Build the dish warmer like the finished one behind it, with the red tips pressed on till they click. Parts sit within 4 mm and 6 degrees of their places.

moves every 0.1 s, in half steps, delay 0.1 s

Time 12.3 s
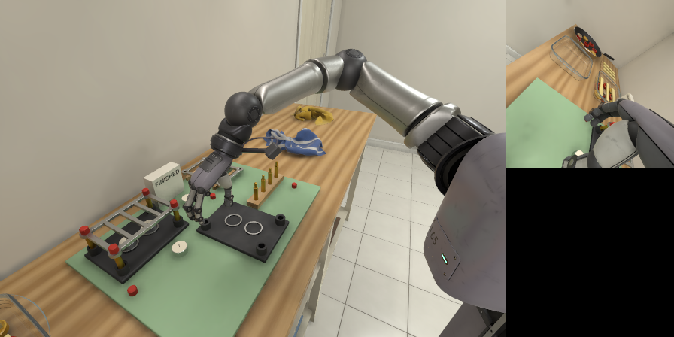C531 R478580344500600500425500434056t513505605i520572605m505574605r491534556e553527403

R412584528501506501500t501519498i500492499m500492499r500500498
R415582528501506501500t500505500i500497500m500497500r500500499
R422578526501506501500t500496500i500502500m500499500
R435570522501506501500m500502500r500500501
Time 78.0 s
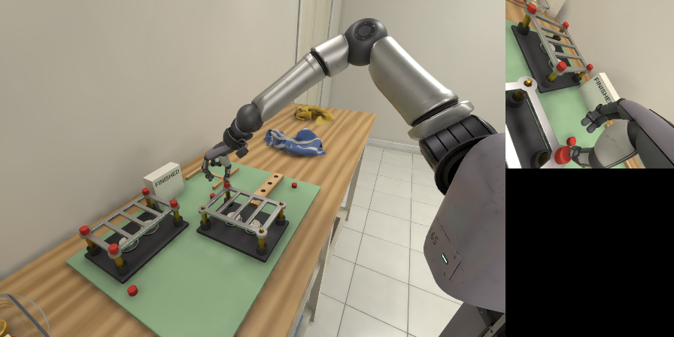C531 R472595398499600500402499521029t513519604i521561606m506561605r491534555e558511396

R501534501t500498501
hold
R499532504500502497500t501496502
Rt502495502
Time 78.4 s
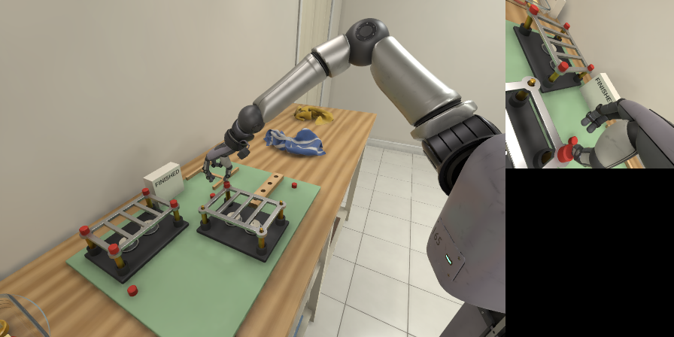C531 R473596397499600499402499520027t511522603i521561606m506561605r491534555e558512396

Rt502493503
Rt503493503
R499522504t503493503
R499504504t504492502
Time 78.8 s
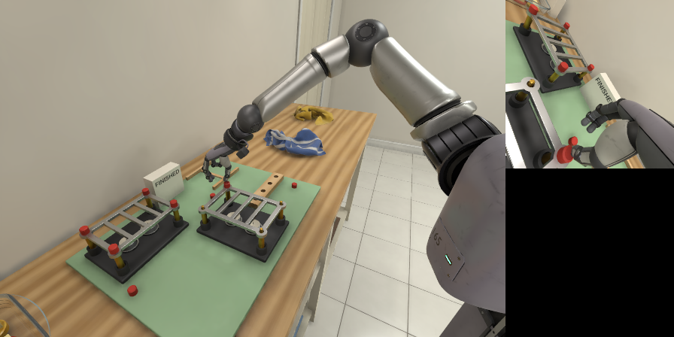C531 R473595397500600499402500521027t511521604i521561606m506561605r491534555e558512396

R496486507500496500500t502501500i499496499m500498499
R493468510501488501500t501501500m500497500
R486468514501478501500t500502499
R482492521501468501500
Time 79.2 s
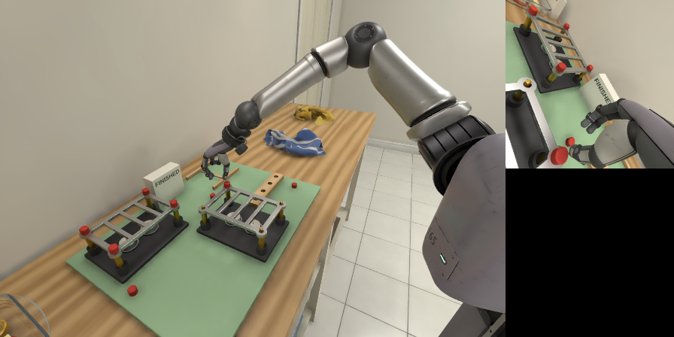C531 R471593399501600499402501517025t513520605i520558605m506559605r491534555e560513398

R476526527501462501500
R473550530501460501500
R474558528501458501500
R480560525501458501500
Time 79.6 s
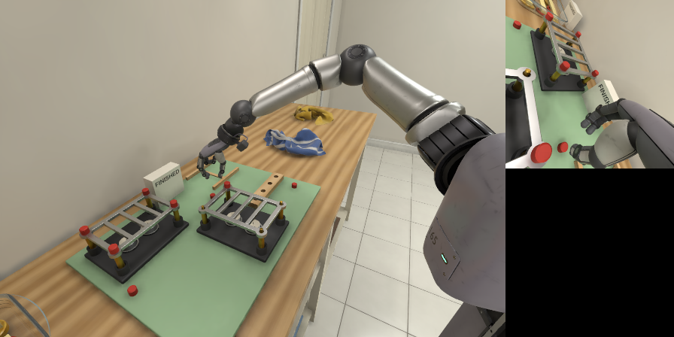C531 R468597403501600500400501496024t513521604i520557605m506558605r491534555e560524405

R483560523501460501500
R486558520501466501500
R490546513500474500500
R494528506
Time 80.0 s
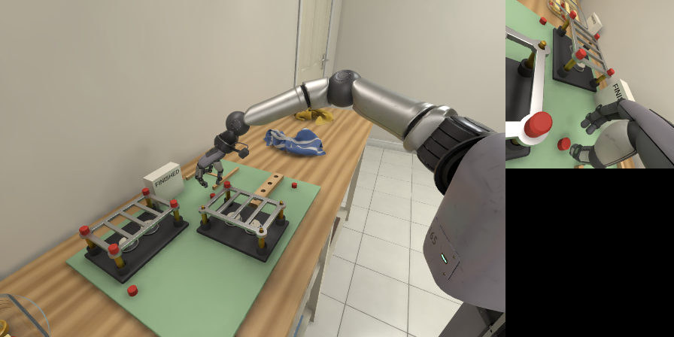C531 R465607407501600500403501474024t513521604i520557605m506558605r491534555e557538409

hold
hold
hold
hold
